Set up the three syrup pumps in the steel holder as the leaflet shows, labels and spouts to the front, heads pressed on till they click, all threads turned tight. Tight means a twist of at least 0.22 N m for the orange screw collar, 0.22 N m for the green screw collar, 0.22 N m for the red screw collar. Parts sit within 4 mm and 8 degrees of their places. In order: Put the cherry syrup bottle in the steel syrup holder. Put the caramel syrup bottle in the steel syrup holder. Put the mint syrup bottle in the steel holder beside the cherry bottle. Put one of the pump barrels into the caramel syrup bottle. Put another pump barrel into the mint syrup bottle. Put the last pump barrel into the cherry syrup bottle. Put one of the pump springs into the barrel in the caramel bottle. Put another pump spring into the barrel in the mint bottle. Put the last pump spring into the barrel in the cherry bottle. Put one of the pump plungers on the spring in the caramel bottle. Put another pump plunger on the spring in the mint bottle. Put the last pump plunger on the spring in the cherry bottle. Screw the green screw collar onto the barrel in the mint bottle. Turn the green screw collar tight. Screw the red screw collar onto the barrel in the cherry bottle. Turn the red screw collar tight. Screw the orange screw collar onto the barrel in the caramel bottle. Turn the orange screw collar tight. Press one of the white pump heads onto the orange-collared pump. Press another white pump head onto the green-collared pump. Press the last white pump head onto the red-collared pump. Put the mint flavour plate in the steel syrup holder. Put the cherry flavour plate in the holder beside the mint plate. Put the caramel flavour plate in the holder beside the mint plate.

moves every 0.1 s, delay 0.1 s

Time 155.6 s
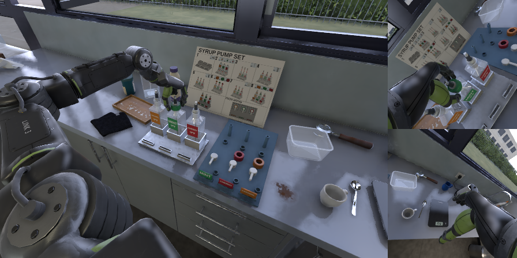C541 R625551303500600500574500567096t515488623i521606624m504606625r487607622l472604602e615542221 L484601402500600500431500427040t515481624i524426625m506426625r490459562l478461557e414556330 E548541

L500499498500457500500r500500502l501500502
L501498499500455500500r500500502
L500498499500452500500
L500498498500448500500l500500501
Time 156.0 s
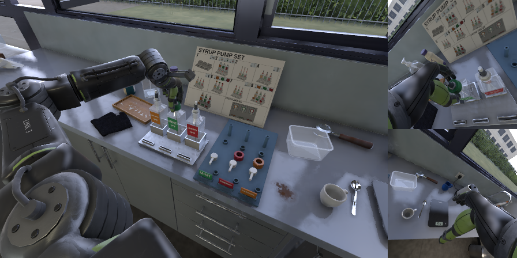C541 R625551303500600500574500567096t515488623i521606624m504606625r487607622l472604602e615542221 L484601401500600500490500400040t515481624i524426625m506426625r490459565l479461559e417555332 E548541

L500498498500446501500r500501501e536486525
L500498498500445501500
L500498499500445501500e546483524
L501499498500445501500
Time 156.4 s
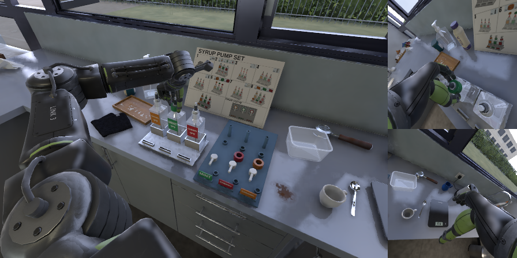C541 R625552303500600500574500567096t515488623i521606624m504606625r487607622l472604602e615542221 L484602401500600500565500424040t515481624i524426625m506426625r490460566l478460559e433550343 E548541

L500496498500446501500
L500498497499446500500t500498500i500502500m500502500
L501499497499459500500t500492500i500508500m500508500
L501499498500477501500t501489498i500505499m500504499r500499499l501500499
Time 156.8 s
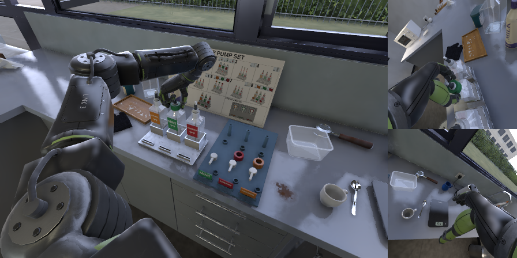C541 R625551303500600500574500567096t515488623i521606624m504606625r487607622l472604602e615542221 L484601401500600500599500487035t515478624i524429625m506429625r490460566l478460559e450547349 E548541

L500499498500496501500t500496500i500505500m500504500r500499500l501500500
L499498498500511500500t501490498i499505499m500504499r500500499
L499498498500528500500t502477493i498512497m500512496r500500497l500500498e479496494
L498499498500544500500t503464486i498518494m500517493
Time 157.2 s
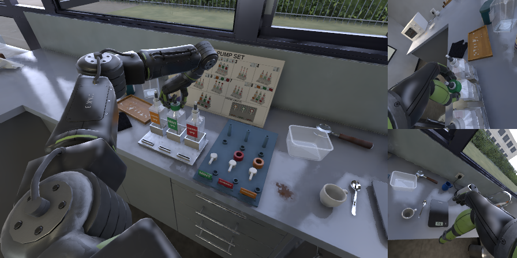C541 R625551303500600500574500567096t515488623i521606624m504606625r487607622l472604602e615542221 L484601401499600500596501473030t516476624i523431625m506431625r490460565l479460559e447547348 E548541

L499499499499553500500r500500497l500500497
L499499499499556500500t503465486i498519494m499517493r500500497l501500498
L499500499500555500500l501499498
L499500499500555499500r500500497l500499498
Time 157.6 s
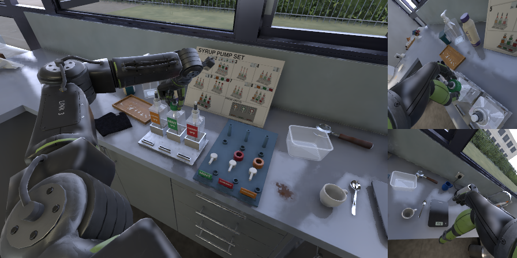C541 R625551303500600500574500567096t515488623i521606624m504606625r487607622l472604602e615542221 L484601401499600500548500412028t516474624i525431625m505431625r490460561l479460555e428551340 E548541

L499500499500554500500
L499500499500553500500t502467487i497518495m501517494r500499497l500500498
L500500500500550499500
L499500500500546499500t502468488m501516494l500499498
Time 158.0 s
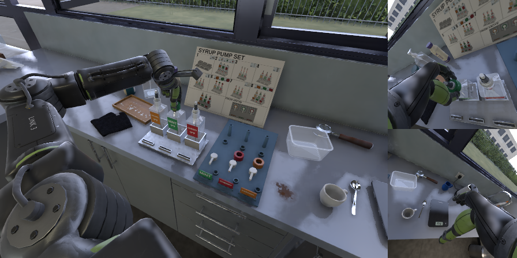C541 R625551303500600500574500567096t515488623i521606624m504606625r487607622l472604602e615542222 L484601401499600500473499404028t516474624i525431625m506431625r491459558l479459553e416555331 E548541

L499500500500544499500t502469489i497517495r499499498
L499500500500543499500t501470489i497516495m500515494
L499500500500543499500t501471490r499499499l500499499
L500500500499543500500t501472490i498515495m499514495r500498499
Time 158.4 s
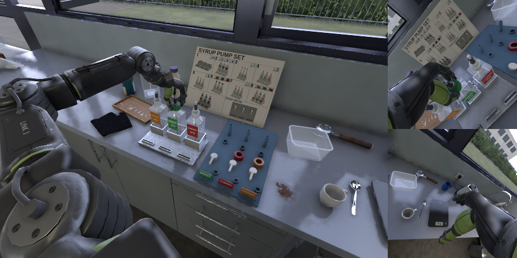C541 R625551303500600500574500567096t515488623i521606624m504606625r487607622l472604602e615542222 L484601402499600500420500439029t516475624i524431625m506431625r490458556l478458552e415556331 E548541

L500500500499544500500i498515496l500500499
L501499500500539499500t501481495i499510498m500509497r500499500
L500499499500522499500t500496499i499502499m501502499r500501500l500500501
L500499499500505500500t500502500i499499500m501499500l500500501
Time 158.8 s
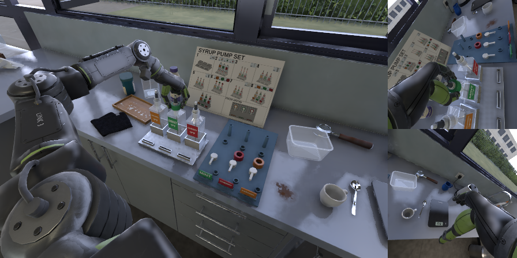C541 R625551303500600500574500567096t515488623i521606624m504606625r487607622l472604602e615542221 L484601402500600501401500486030t516476624i525431625m506431625r490457556l478458551e422553336 E548541

L499499498500495500500t500503500i499496500m500497500r500501500
L499499498500486500500t500506500i500495500m500495500r500501501
L499500498499473500500t499505500i500495500m500494500r500501504l500500501
L500499498499462500500t499502500i500499500m500499500l501501503
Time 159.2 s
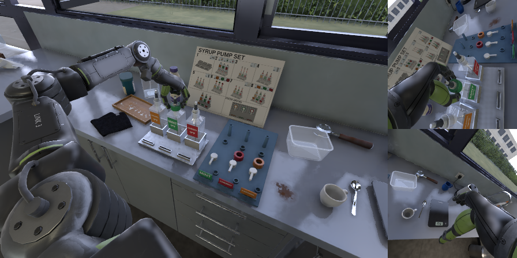C541 R625551303500600500574500567096t515488623i521606624m504606625r487607622l472604602e615542221 L484602402499600500406499466041t516481624i524426625m506425625r490459557l477458552e418554333 E548541

L500498498500458500500r500501507l501503506
Re500500502 L501497498501458500500l501502505e491507492
L500498498501457500500t500499500r500501504l500500503
L500498499501456499500r500500502l500500502
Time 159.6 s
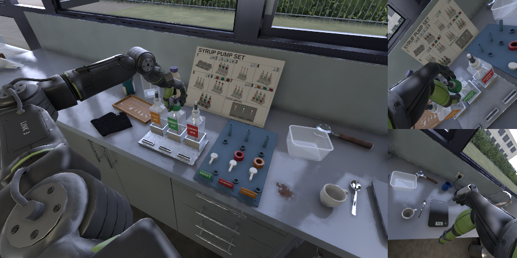C541 R625551303500600500574500567096t515488623i521606624m504606625r487607622l472604602e615542221 L484601402499600500443500418040t515481624i524426625m506426625r490460564l478460558e414557330 E548541

L500500498500455500500r500500502
L500498498500452500500
L500498499500449500500
L500498499500447500500l501500501e535485524
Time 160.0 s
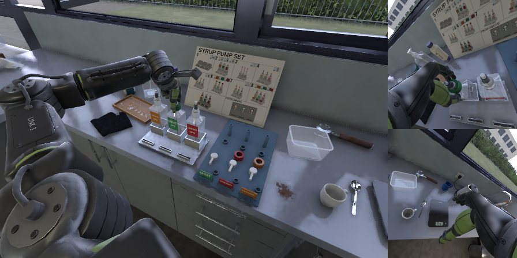C541 R625551303500600500574500567096t515488623i521606624m504606625r487607622l472604602e615542221 L484601401500600500510500401039t515481624i524426625m506426625r490460566l478461559e420554335 E548541

L500499498500446501500
L501498498500445501500e547483525
L501499498499445501500
L500496498500445501500
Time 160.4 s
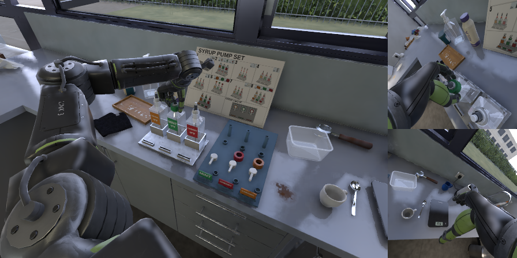C541 R625551303500600500574500567096t515488623i521606624m504606625r487607622l472604602e615542221 L484601401500600501579500438039t515481624i524426625m506426625r490460566l479461560e437548345 E548541

L500498497499446501500t500498500i500502500m500502500
L501499497499459501500t500495500i500505500m500504500
L501499498500477500500t501489498i499505499m500504499r500500499l500500499
L500499498500491500500t500496500i500505500m500504500r499500500l500501500
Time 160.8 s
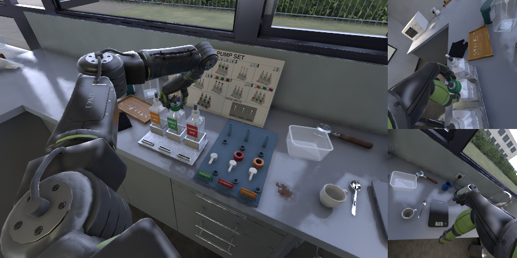C541 R625551303500600500574500567096t515488623i521606624m504606625r487607622l472604602e615542221 L484602401499600501600501493032t515477624i524430625m506429625r490460566l479461560e451547349 E548541

L499498497500497500500i500501500m500501500
Lt501485497i499508499m500508498r500500498l500500499
Lt503470490i498514496m500513495r501500497l501500497
Lt503465486i498517494m499516493
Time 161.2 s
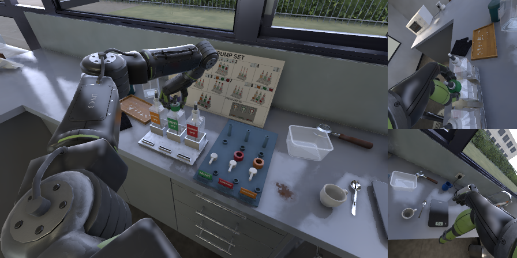C541 R625551303500600500574500567096t515488623i521606624m504606625r487607622l472604602e615542221 L484601401499600500600501495029t515475624i523431625m506430625r490460564l479461558e452548349 E548541

Lt503467487r500500497l501499497
Lt503466486i498519494m499518493r500500497l501500497
L500498499500506500500t503466487l500500498
L499498499500514500500r500500497l500500498e492496498
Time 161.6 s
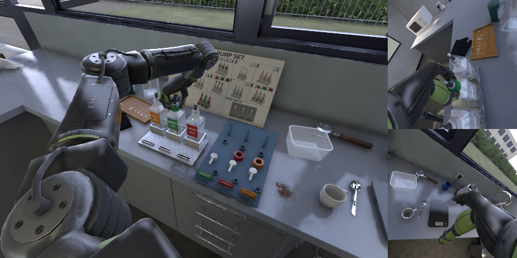C541 R625551303500600500574500567096t515488623i521606624m504606625r487607622l472604602e615542221 L484602401499600500600501492028t515474624i524431625m505431625r491460561l479461555e451548349 E548541

L499499498500528500500
L499499498500544500500t503467487i497518495m501516494r500499497l500499498
L498499498500553500500t503468488i498517495l500499498
L498499499500555500500t502469488i498517495
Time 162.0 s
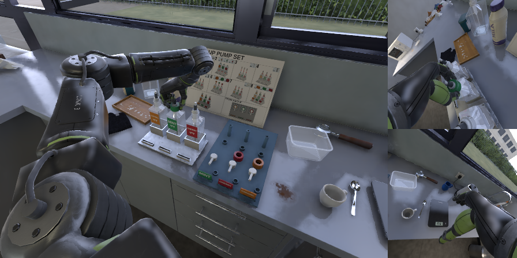C541 R625552303500600500574500567096t515488623i521606624m504606625r487607622l472604602e615542221 L483602401500600500579500439028t516474624i524431625m506431625r491459558l479460552e437548345 E548541

L499500499500556500500t502470489m499515495r499499499l500499499
L499500499500556500500i497516496l500499499
L499500499500548500500t502471490r499499499
L499500500500537500500t502472490m500514495r500499499
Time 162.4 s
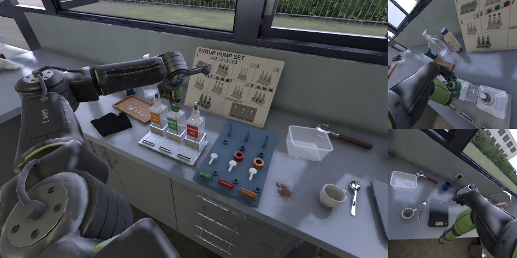C541 R625551303500600500574500567096t515488623i521606624m504606625r487607622l472604602e615542221 L484602401499600500513500401028t516474624i524431625m506431625r490459557l478459551e421554336 E548541

L500500500500530500500i498515495
L500500499500528499500t501473491r500498499
L499500499500528499500i498515496m500513495
L499500500500528499500t501472490i498515496m500514495e493506492
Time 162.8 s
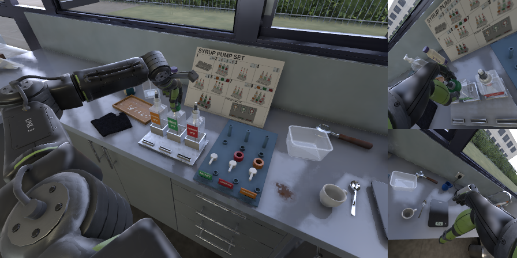C541 R625552303500600500574500567096t515488623i521606624m504606625r487607622l472604602e615542221 L484602401499600500470500405029t516475624i524431625m506431625r490457556l478458551e415556331 E548541

L499500500500528500500
L499500499500528500500t501470489i498516495
L500500500500528500500
L500500500500528500500t500469488i498517495m499515494
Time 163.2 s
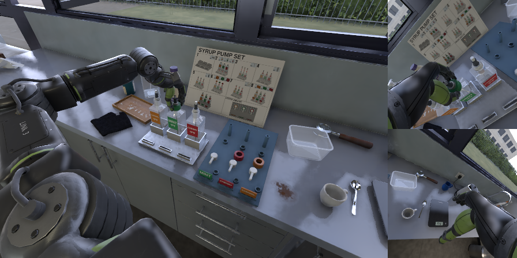C541 R625551303500600500574500567096t515488623i521606624m504606625r487607622l472604602e615542222 L484601402499600500434500425028t519475624i524431625m506432625r490457556l478458551e414556330 E548541

L500500499499529500500
L500500498499529500500t495469488m500512495
L500498498501490500500
Lt490469489m501511496
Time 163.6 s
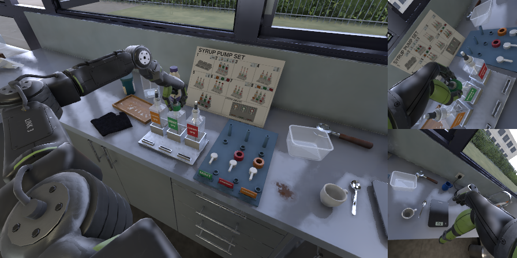C541 R625551303500600500574500567096t515488623i521606624m504606625r487607622l472604602e615542221 L484601402499600500419499442027t523475624i524431625m505434624r490457556l478458551e415555331 E548541

L500498498
hold
Lt494469489
L500499499500504500500t494467487m500514494
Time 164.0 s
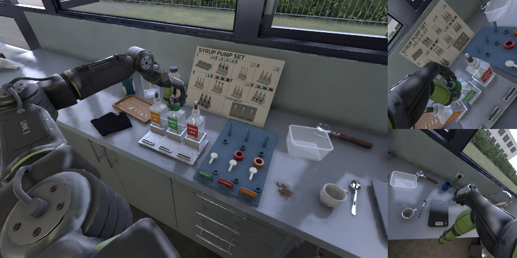C541 R625551303500600500574500567096t515488623i521606624m504606625r487607622l472604602e615542221 L484601402499600501426500433028t519475624i524431625m505432625r490457556l478458551e414556330 E548541

L500499499500512500500
L500499499500514500500
L500499499500509500500t493465486i498519494m501515494
hold
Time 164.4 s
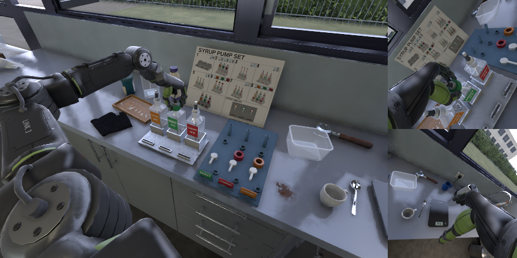C541 R625551303500600500574500567096t515488623i521606624m504606625r487607622l472604602e615542222 L484601402499600500418500443028t520475624i524431625m505433624r490457556l478458551e415555331 E548541

Lt491465486
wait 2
Lt496481494i498510497m501508497
Lt499498500i500501500m500501500
Lt500502500i500498500m500498500
Lt499504500i500496500m500496500
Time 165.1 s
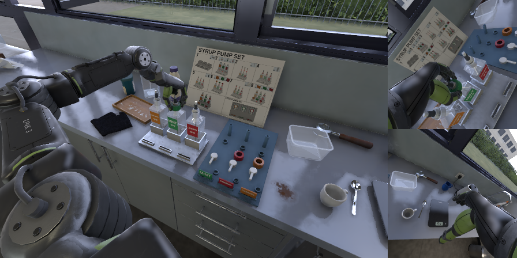C541 R625551303500600500574500567096t515488623i521606624m504606625r487607622l472604602e615542221 L484601402499600500417500444030t522477624i525430626m505432625r490457556l478458551e415555331 E548541

hold
Li500498500
L500493499t497504500i500496500m500496500r500501502l500501502
L500483499t496503500i499497500m501496500r500502506l500502505
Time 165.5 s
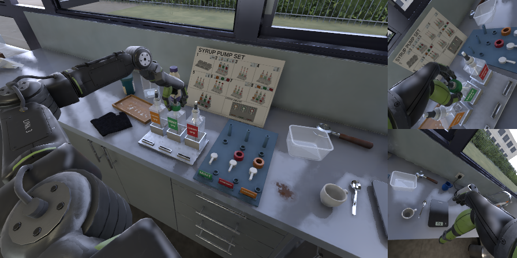C541 R625551303500600500574500567096t515488623i521606624m504606625r487607622l472604602e615542221 L484601402499600500417499445038t521480624i525426625m505428625r490457556l478459551e415555331 E548541

L500470498t496503500m501496501r500501504l500501504
L500458498500498500500t497501500r500503504
L503455497500495500500t498500500r500502504l501500502
L509463493500492500500
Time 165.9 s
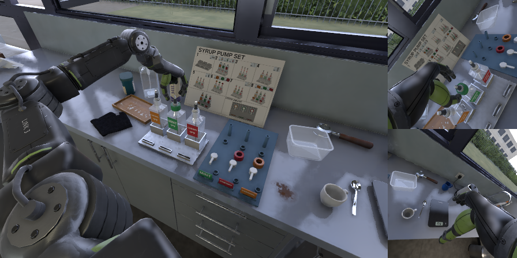C541 R625551303500600500574500567096t515488623i521606624m504606625r487607622l472604602e615542221 L484585402500600500419500442043t516482624i524424625m506424626r490460562l478460556e417554332 E548541

L519479488500489500500t499501500i500499500m500499500l500500502
L529500484500486501500r500500502l500500502
L536516481500484501500i500499500
L539523479500483500500r500499501
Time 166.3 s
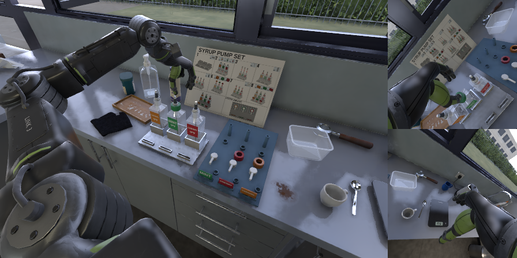C541 R625551303500600500574500567096t515488623i521606624m504606625r487607622l472604602e615542221 L495584396499600500432499427045t515483624i524423625m506423626r490461565l478460558e419553334 E548541

L540526477500482499500r500499501l500500501
L541527477500481499500
L541527478500481500500e530493518
L540526478500481500500l501501501e535491519
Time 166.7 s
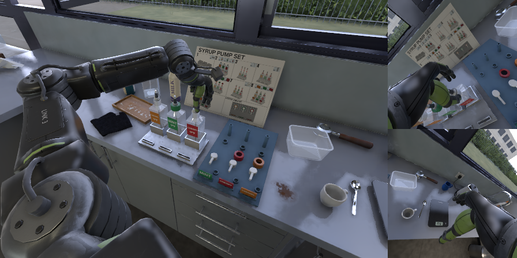C541 R625551303500600500574500567096t515488623i521606624m504606625r487607622l472604602e615542221 L513596387499600500453499412045t515483624i524423625m506423626r490460566l478460559e428552340 E548541

L540525478500481499500
L540526478500481499500
L540526478500481500500
L539527478500481500500
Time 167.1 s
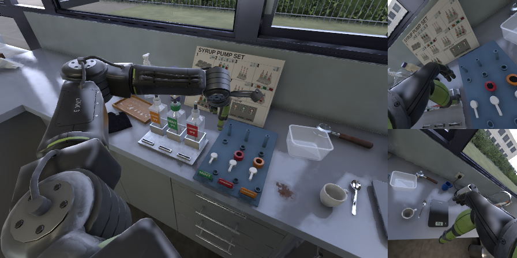C541 R625551303500600500574500567096t515488623i521606624m504606625r487607622l472604602e615542221 L530608378499600499480499402045t515483624i524423625m506423626r490460566l479461560e448550349 E548541

L537530479501482500500
L531534483501482500500e555509505
L521534488500484500500
L510528493500488499500
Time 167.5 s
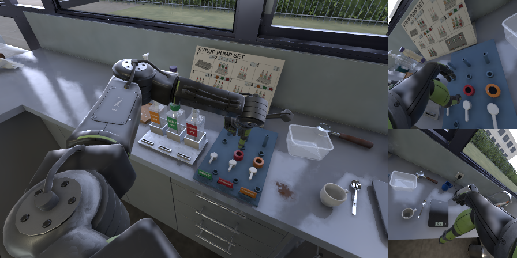C541 R625550303500600500574500567096t515488623i521606624m504606625r487607622l472604602e614541222 L543622371499600499505499400045t515483624i524423625m506423626r490460566l479461560e469553351 E548541

L503518496500493499500
L500507498
L499501499500499500500
hold
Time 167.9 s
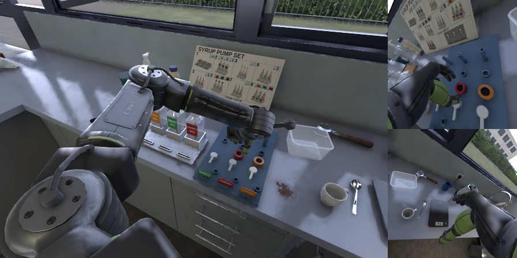C541 R625550303500600500574500567096t515488623i521606624m504606625r487607622l472604602e614541221 L544627371500600499512499401045t515483624i524423625m506423626r490460566l479461560e473556351 E548541

hold
L501505499
L501512500
L500518500
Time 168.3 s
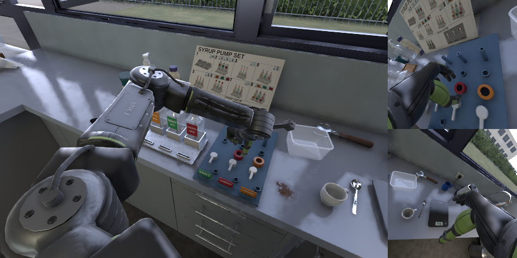C541 R625550303500600500574500567096t515488623i521606624m504606625r487607622l472604602e614541222 L544630371500600499512499401045t515483624i524423625m506423626r490460566l479461560e473557351 E548541

L500519500t500494500i500506500m501506500
L500516499t500488500i500512500m501512500
L500510499i500511500m500511500
L500504499t500492498i499504499m500504498r500500499l500500499
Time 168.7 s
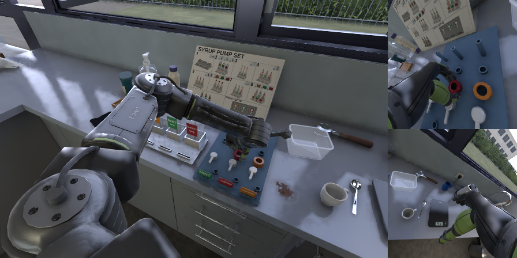C541 R625550303500600500574500567096t515488623i521606624m504606625r487607622l472604602e614541222 L544637371500600499512499401031t515477625i524432626m507431626r490460566l479461560e475561351 E548541

L499502498t502479494i498507498m499508496r500500497l500500497
L499502498500500500500t504467487i498513495m499514493
Lt504466487i498515495m499515494r500500497l501500497
L499499499500499500500t504466487i498518495m500517494r500500497l501499497
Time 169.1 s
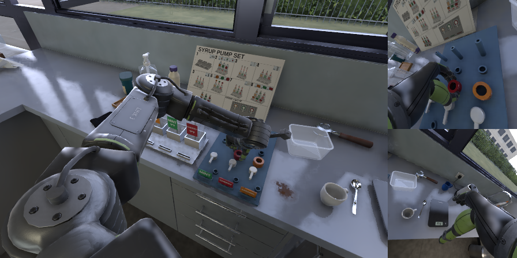C541 R625550303500600500574500567096t515488623i521606624m504606625r487607622l472604602e614541222 L544637371500600500512500401028t516474624i524431625m505431625r490460563l479461557e475561351 E548541

L499491499500498500500i498518495r500500497
L499480499500495500500r500500497l500499498e503491500
L498464499500491500500t503467487r500500497l500500498e501482501
L496453500501488500500t503468488i498516495l500500498
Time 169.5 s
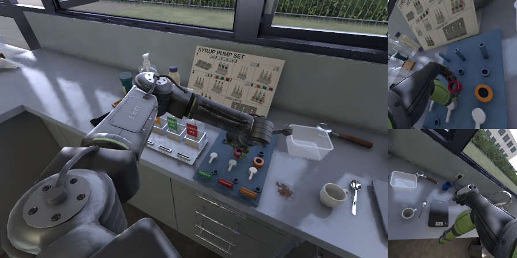C541 R625550303500600500574500567096t515488623i521606624m504606625r487607622l472604602e614541221 L544629371501600500520499402028t515474624i524432625m506431625r490460560l479460554e475557351 E548541

L490451502500486501500t503470489m499516494r500499497l500499498
L486449505500486500500i497515495
L479454509500486500500t502471490m499515495l500499499
L474457512500485500500t502472490i498514496r499499499l500499499e486483500
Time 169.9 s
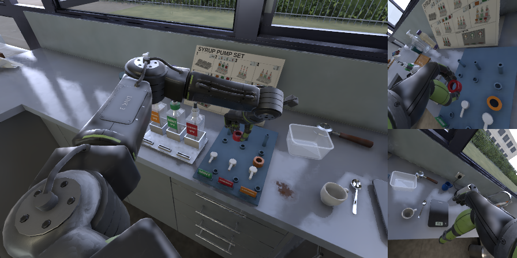C541 R625549303500600500574500567096t515488623i521606624m504606625r487607622l472604602e614541222 L538608374500600500539500408028t515475624i523431625m505431625r490459557l478459552e471549351 E548541

L468462515500485501500e483483499
L465466516500486501500
L462470516500486501500r500498499e480489498
L462469517500485500500e479480496
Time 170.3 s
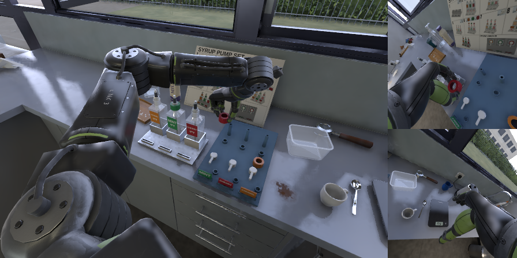C541 R625551303500600500574500567096t515488623i521606624m504606625r487607622l472604602e614541221 L523594381500600500558500419028t515475624i524432625m505431625r490458556l478458551e462544350 E548541

L461471518500485500500e480476494
L463473517500486500500e483481494
L467477515500488501500e486489495
L473484512501490501500
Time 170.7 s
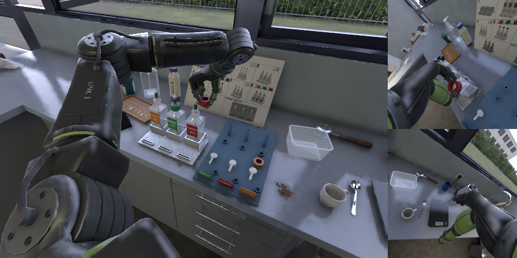C541 R625551303500600500574500567096t515488623i521606624m504606625r487607622l472604602e615542221 L508584389500600500574500433028t515475624i524432625m505431625r490457556l478458551e453536348 E548541

L483496507501493501500
L492505503500495500500
L497506500
hold
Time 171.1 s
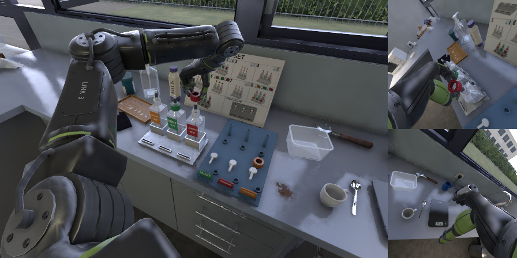C541 R625551303500600500574500567096t515488623i521606624m504606625r487607622l472604602e615542221 L503584392499600500579500439028t515475624i524432625m505431625r490457556l478458551e451537348 E548541

L500499498501500501500
hold
Lt501473491m501514495
L501503498
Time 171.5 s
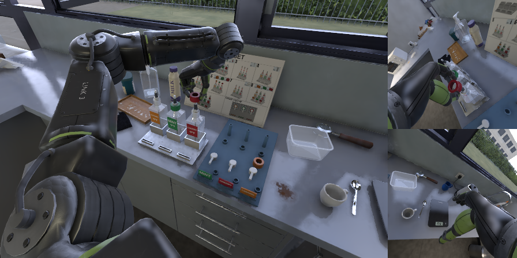C541 R625551303500600500574500567096t515488623i521606624m504606625r487607622l472604602e615542221 L503584392499600501579502439028t515475624i524432625m506431625r490457556l478458551e451537348 E548541

L501508498499500500500
L501510498496500502500
L501511499493500504500
L502513501492500506500t503473491i497513496
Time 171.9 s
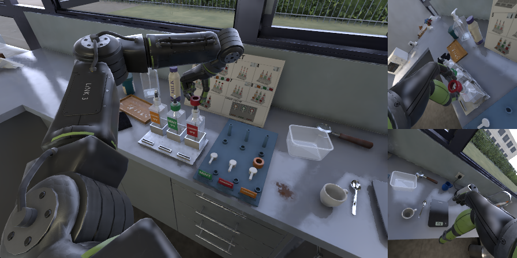C541 R625551303500600500574500567096t515488623i521606624m504606625r487607622l472604602e615542221 L503589391496600495579500439028t514475624i525432625m507431625r490457556l478458551e454538348 E548541

L502514501491500506500
L501511500493500505500
L500507499495500504500t504473491
L499503499
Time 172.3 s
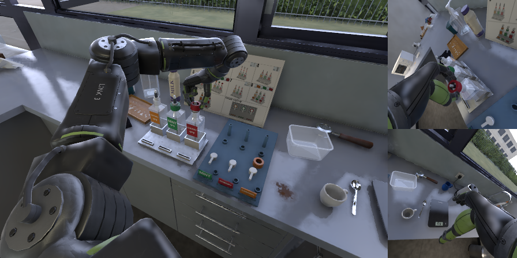C541 R625551303500600500574500567096t515488623i521606624m504606625r487607622l472604602e615542221 L503594392488598484579500439029t514475624i523432625m507431625r490457556l478458551e460540349 E548541

hold
hold
hold
L501498499500500500500
L502499501497500502500
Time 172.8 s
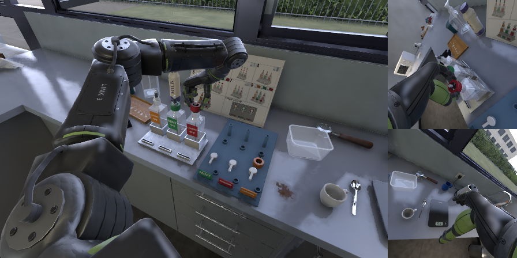C541 R625551303500600500574500567096t515488623i521606624m504606625r487607622l472604602e615542221 L503595392488598483579500439029t515475624i523432625m507431625r490457556l478458551e461540350 E548541

L503501503494500504500
L503502503494500504500
L501502501
L499501498499500500500
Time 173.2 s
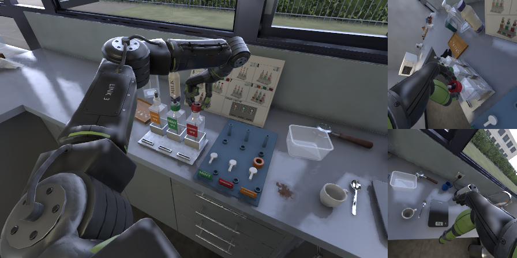C541 R625551303500600500574500567096t515488623i521606624m504606625r487607622l472604602e615542221 L504596393483596476579499439029t515475624i523432625m507431625r490457556l478458551e466540350 E548541

L498501497
L498501496
L498500495
L498500495502500499500e496496499
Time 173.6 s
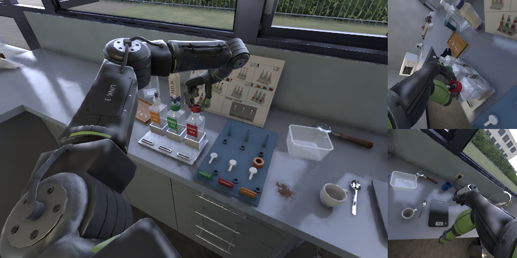C541 R625551303500600500574500567096t515488623i521606624m504606625r487607622l472604602e615542221 L504597393483596476579498439029t515475624i523432625m507431625r490457556l478458551e465541350 E548541

L498500495507500496500e488497499
L497499495512500492500
L497499495514500491500
L497499495513500492500
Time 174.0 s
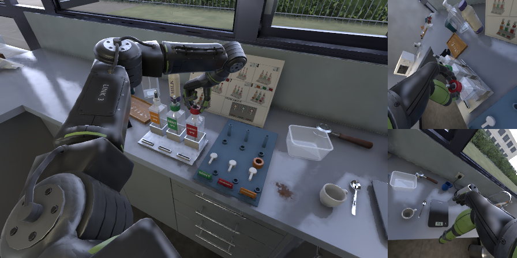C541 R625551303500600500574500567096t515488623i521606624m504606625r487607622l472604602e615542221 L503598392491599488579500439029t515475624i523432625m507431625r490457556l478458551e456541349 E548541

L499500496509500494500
L501500498506500496500
L501500499
hold
